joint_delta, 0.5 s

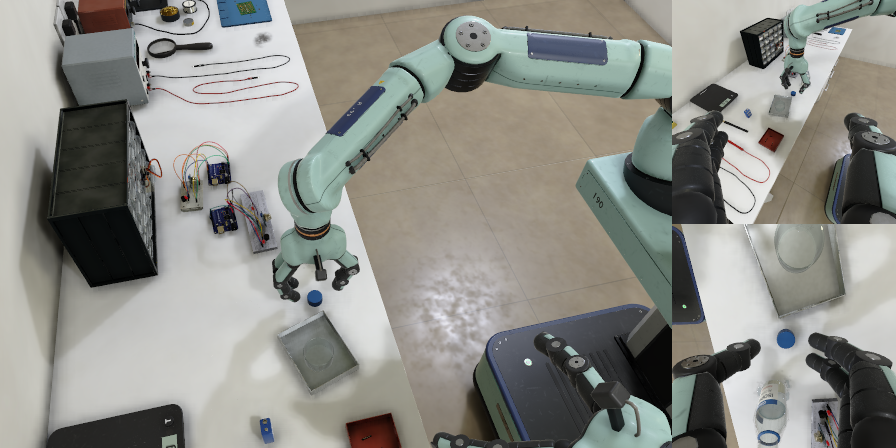R joints 19 75 52 61 134 -92 -111, 747 -171 55, 0 0 -100, 100 -10 0, 61, tips 0 -43 176, 15 41 178, -15 42 178. L joints 7 15 -11 114 40 57 -42, 597 205 338, 41 -72 -57, -86 -51 3, 152, tips 0 92 177, 15 -91 178, -15 -91 178. Torso joints 504. Camera 840 404 962, -14 -61 -78, -97 23 0

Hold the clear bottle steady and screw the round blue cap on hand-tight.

R505525491494475527490482t500510501i500492501m500490500 L492579554527696395393477t500483500i500515500m500515500
